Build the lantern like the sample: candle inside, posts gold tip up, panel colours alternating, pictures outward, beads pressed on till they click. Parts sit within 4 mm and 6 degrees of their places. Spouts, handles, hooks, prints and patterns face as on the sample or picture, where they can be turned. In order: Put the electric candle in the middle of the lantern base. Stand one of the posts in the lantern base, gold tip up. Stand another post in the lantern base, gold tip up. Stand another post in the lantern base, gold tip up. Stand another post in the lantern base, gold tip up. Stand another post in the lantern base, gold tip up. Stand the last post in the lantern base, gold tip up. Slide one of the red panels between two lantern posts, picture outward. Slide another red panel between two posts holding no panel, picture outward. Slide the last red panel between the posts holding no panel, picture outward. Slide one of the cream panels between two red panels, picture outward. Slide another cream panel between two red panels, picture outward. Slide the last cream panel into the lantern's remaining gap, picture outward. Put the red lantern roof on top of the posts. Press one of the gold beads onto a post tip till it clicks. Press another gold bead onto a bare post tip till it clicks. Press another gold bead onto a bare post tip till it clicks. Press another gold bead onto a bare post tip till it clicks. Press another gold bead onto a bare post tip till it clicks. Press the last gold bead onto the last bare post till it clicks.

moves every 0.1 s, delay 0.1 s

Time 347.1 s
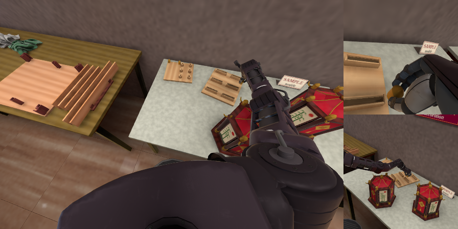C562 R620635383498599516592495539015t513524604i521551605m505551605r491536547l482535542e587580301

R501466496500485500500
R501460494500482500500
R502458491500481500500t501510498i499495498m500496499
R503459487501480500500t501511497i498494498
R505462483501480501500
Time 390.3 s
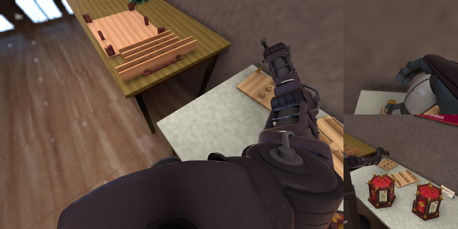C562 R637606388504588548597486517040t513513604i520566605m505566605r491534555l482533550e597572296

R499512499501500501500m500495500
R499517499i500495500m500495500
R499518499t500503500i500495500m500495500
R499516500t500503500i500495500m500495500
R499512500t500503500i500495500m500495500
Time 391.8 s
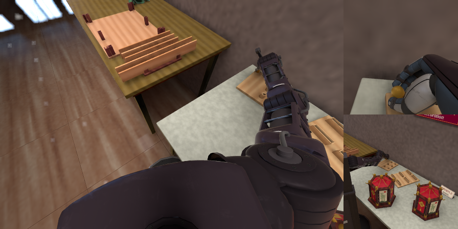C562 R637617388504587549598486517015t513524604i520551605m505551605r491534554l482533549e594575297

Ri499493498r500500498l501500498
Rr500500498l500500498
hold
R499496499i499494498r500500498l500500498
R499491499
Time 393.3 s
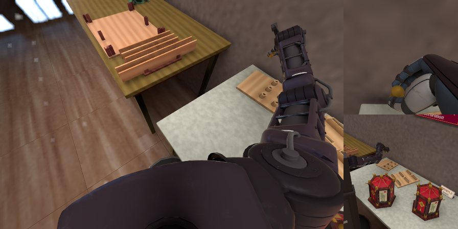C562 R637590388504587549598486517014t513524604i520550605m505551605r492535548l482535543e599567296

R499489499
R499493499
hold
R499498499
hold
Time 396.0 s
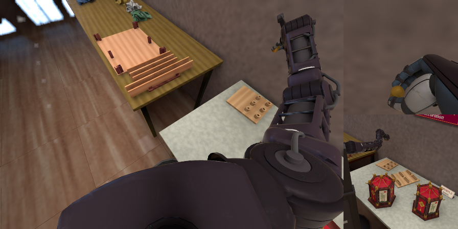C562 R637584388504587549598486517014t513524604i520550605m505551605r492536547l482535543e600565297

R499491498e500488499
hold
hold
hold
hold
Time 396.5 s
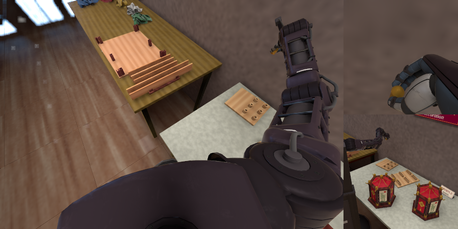C562 R637587388504587549598486517014t513524604i520550605m505551605r492536547l482535543e600565296

hold
R499498499 B499500498
B498502492
B495504483
B492505473
B490507465
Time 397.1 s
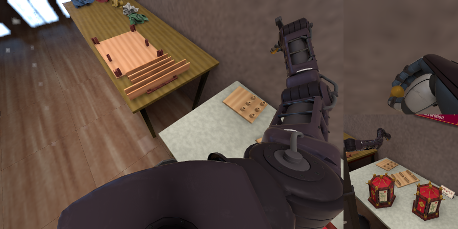C562 R637587388504587549598486517014t513524604i520550605m505551605r492536547l482535543e599564297

B488509457
B486510450
B484512442
B482514436
B480515431
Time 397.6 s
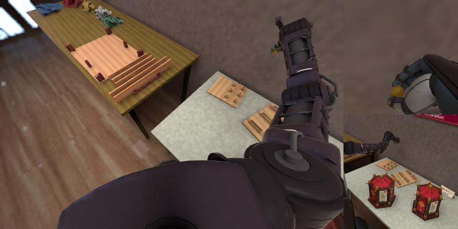C562 R637587388504587549598486517014t513524604i520550605m505551605r492536547l482535543e598564299

B479515426
B479516424
B478517420
B478518420
Rt502513496 B477518418
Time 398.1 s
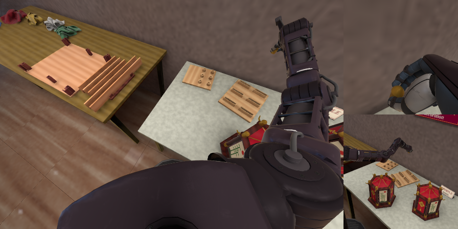C562 R637586388504587549598486517014t513524604i520550605m505551605r492536547l482535543e597564301

B478517419
B478517421
B479517424
B480516428
B481514431
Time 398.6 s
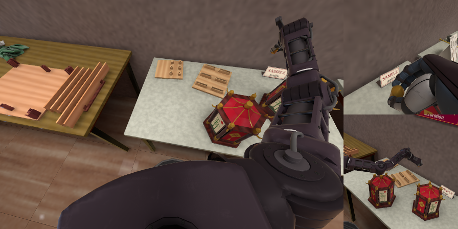C562 R637586388503587549598486517014t514524604i520550605m505551605r492536547l482535543e598565300

B483513437
B484512443
B486510451
B488508459
B491507467
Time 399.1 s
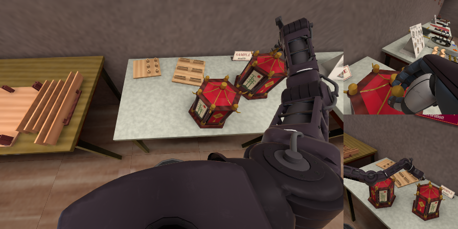C562 R637586388504587549598486517014t514524604i520550605m505551605r492536547l482535543e599564299

B493505474
B495503483
B497502492
hold
hold
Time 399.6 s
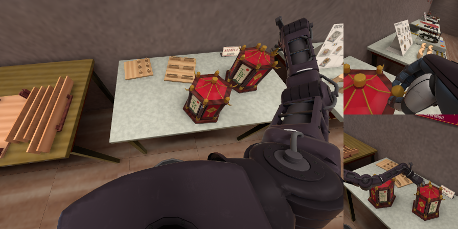C562 R637586388504587549598486517014t514524604i520550605m505551605r492536547l482535543e599564297

hold
hold
hold
R494500495500494500500
R487502490500488500500
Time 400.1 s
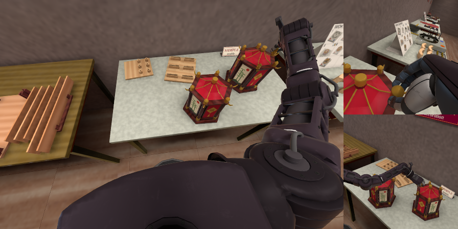C562 R637586388503587549597486518014t514524604i520550605m505551605r492536547l482535543e599564296

R479505483500479500500
R473507479499471500500
R467508476499466501500
R464507475499465501500
R464508475499464501500
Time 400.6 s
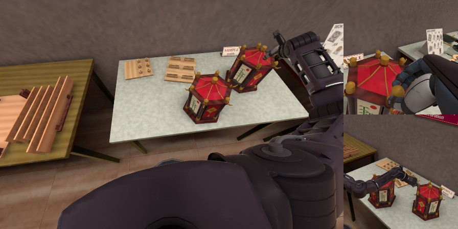C562 R624590380482588545580487558014t514524604i520550605m505551605r492536547l482535543e611562280

R464509476498464501500
R464509476498464501500
R464508477499464500500
R465508477500465500500
R465509478500465500500
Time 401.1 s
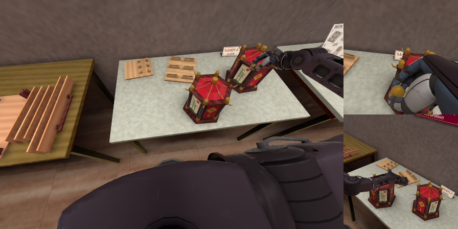C562 R605595367460589523531489595014t514524604i520550605m505551605r492536547l482535543e617546269

R464509478500464500500
R464510479500464500500
R468511482499468500500
R474511485499474500500t500512497
R482511490500481500500
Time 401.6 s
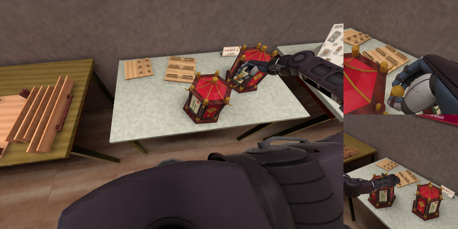C562 R588600356455589497474490596014t514524604i520550605m505551605r492536547l482535543e617551270

R488510493500487500500
R494507496500492500500
R497504498500495500500
hold
hold
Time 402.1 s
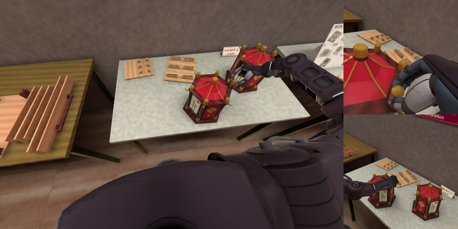C562 R584604353456589489457489589014t513524604i520550605m505551605r492536547l482535543e615558273

hold
hold
hold
R498500500
hold
R499500500
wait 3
R499500500t502519493i498491497m499491496
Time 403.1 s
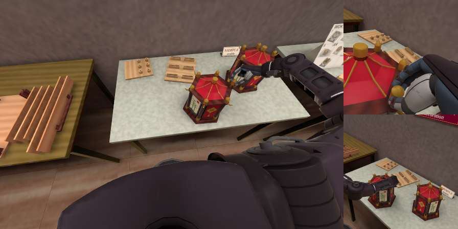C562 R584605354456589489457490589014t513524604i520550605m505551605r492536547l482535543e615559273

R498502500t503524491i498489496m499489495
R498505500500500501500
R499506500t503524490i498487495m500487494
R499506500
R499505500
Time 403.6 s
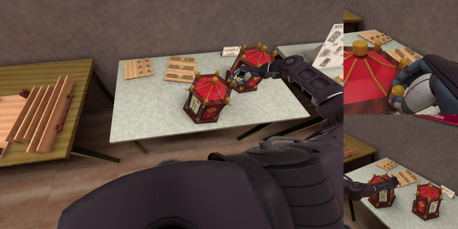C562 R584607354455589489457489590012t514526604i521550605m505551605r492536547l482535543e614560273

R499505499
R499505499
R499506499e499501502
R499506500
R499505500
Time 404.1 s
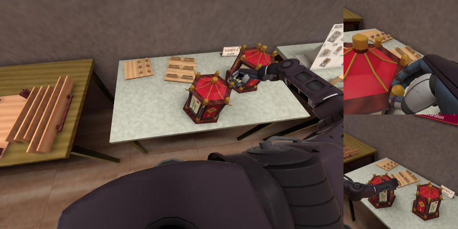C562 R584610354455589489457489589012t514526604i522550605m506551605r492536547l482535543e614562274

R499506499
R499508499
R499510499
R499512499
R499514499
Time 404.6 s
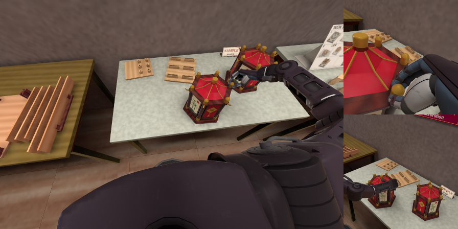C562 R585611355455589490457488590011t515526604i522550605m506551605r492536547l482535543e614563275

R499516499
R498518499
R498519499
R498520500t498521492i496487495m498487495
R499521499
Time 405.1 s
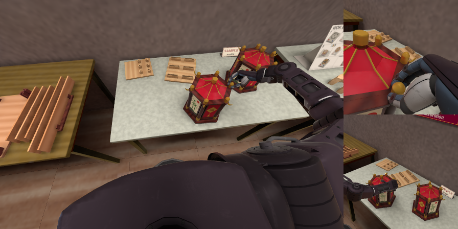C562 R585612355454588491457487589010t517528603i522550605m506552604r492536547l482535543e614564276

R499519499
R500501503498500499500
hold
R499503502
hold
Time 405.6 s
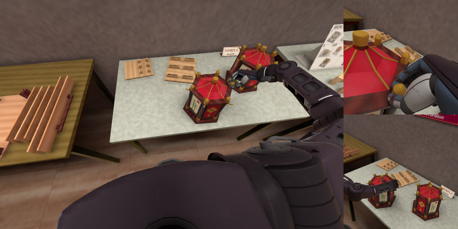C562 R585612355455589490457488589009t517527603i521547605m505550604r492536547l482535543e613564275

hold
hold
hold
R497503497499500499500
R496503496
hold
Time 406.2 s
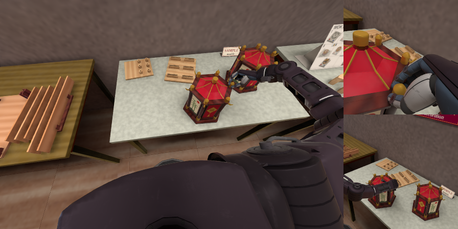C562 R584612354455589490457488589009t516527603i520547605m504551604r492536547l482535543e614563274

hold
hold
hold
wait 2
Rt500516495i498494498m500491497
R499502499t500505499i499498499m500497499
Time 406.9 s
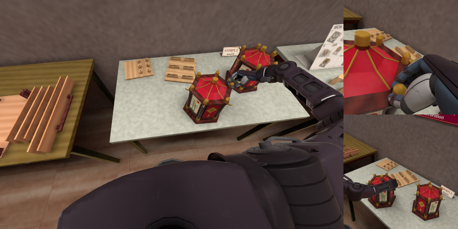C562 R584612354456589490457488590009t516527603i520547605m504551604r492536547l482535543e614563274

Rt500499500i500501500m500501500
R498500499t500497500i500503500m500503501
R498495499t500495500i500506500m500505501
R498489499t498481500i501521500m500520501r500500501l501498502
R499480500500500499500t497478501i500527500m501525500r500498505l500499504
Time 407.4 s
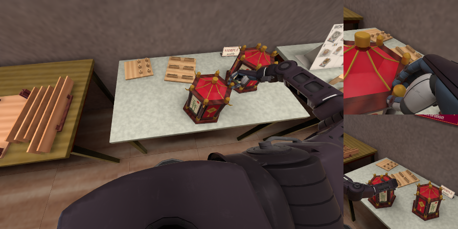C562 R584611353456589489457489590019t516522604i521553605m504556605r492536547l482535543e614562273

R501474499500500497500t497484500i499519500m501517500r500499504l500499503
R510467498502501491500m501506500r500498504l500500505
R520463497503501486500r500498503
R529463496504501483500r500499503
R535466495503501483500
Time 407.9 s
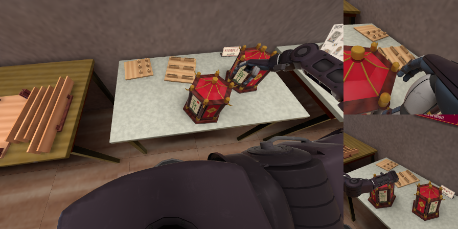C562 R590596353469595492456493590060t513503604i520576605m505576605r492533553l482533549e616551271

R535470496503501484500
R532473496503500485500r500501501
R526480496503500487500
R520488497502500490500
R513497498501500493500
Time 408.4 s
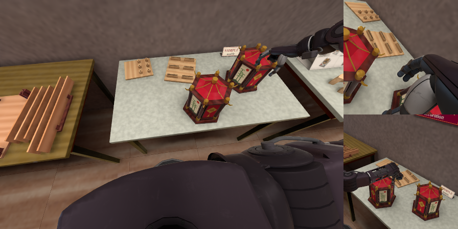C562 R607583351494600498456499590060t513503604i520576605m505576605r492534555l482533550e618538266

R508503499501500496500
R503505499500500497500
R500504499500500498500
hold
hold
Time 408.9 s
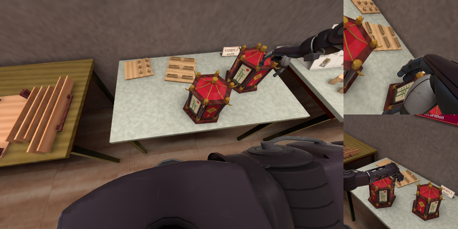C562 R611584351500600499456501590060t513503604i520576605m505576605r492534555l482533550e618536265

hold
hold
hold
hold
hold
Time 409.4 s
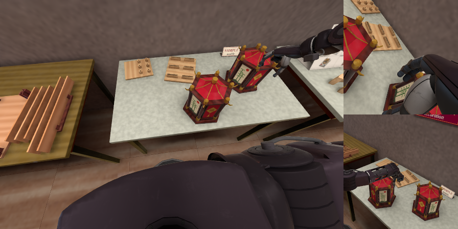C562 R611584351500600499456501590060t513503604i520576605m505576605r492534555l482533550e618536265

hold
hold
hold
hold
hold
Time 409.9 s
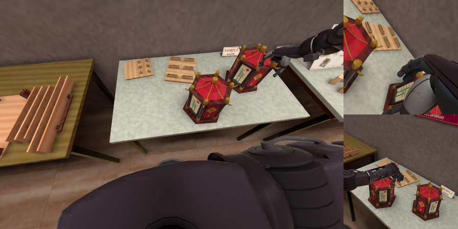C562 R611584351500600499456501590060t513503604i520576605m505576605r492534555l482533550e618536265

done
